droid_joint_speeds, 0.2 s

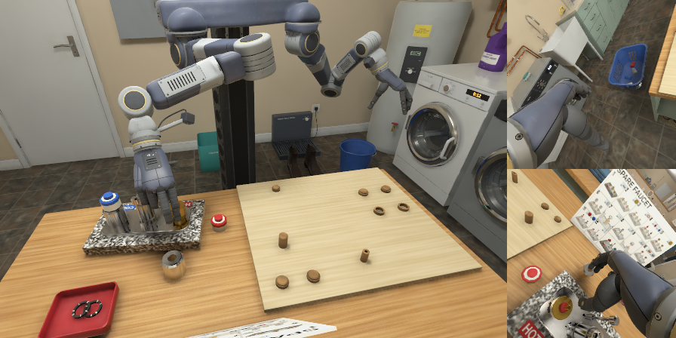R joints -14 94 103 99 -54 -75 -92, 488 -397 126, -1 0 -100, 100 -3 -1, 64, tips 15 7 124, 23 86 126, 6 86 125, -10 40 65, -22 39 59. L joints 98 49 -66 128 37 -102 35, 348 424 168, 0 0 -100, -80 -60 0, 96, tips 15 12 123, 21 -106 124, 4 -106 125, -13 -107 122, -28 -104 102. Torso joints 560. Base. Camera 1005 -417 539, -76 34 -55, 42 91 -2

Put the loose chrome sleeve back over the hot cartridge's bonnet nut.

[0.49, -0.27, 0.07, -1.02, 0.06, -0.05, -0.13, 0.35, 0.000, 0.000, 0.000, 0.000, 0.000, 0.000, 0.000, 0.000, 0.000, 0.000, 0.000, 0.000, 0.000, 0.000, 0.000, 0.03, -0.02, -0.02, 0.01, -0.01, 0.01, -0.02, 0.00, 0.000, 0.000, 0.000, 0.000, 0.000, 0.000, 0.000, 0.000, 0.000, 0.000, 0.000, 0.000, 0.000, 0.000, 0.000, 0.005, 0.000, 0.000, 0.00]
